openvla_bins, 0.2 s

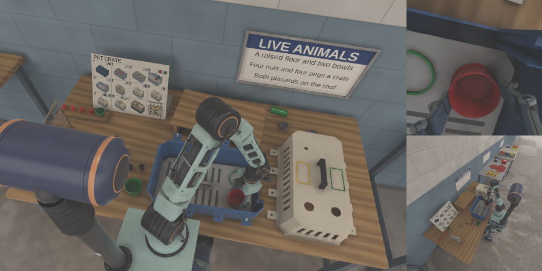R 153 271 1193, -18 60 78, 34 78 -53, 75. Base. Camera 1192, 5 -58 -81

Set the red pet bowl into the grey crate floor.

128 128 128 128 128 128 163 128 128 128
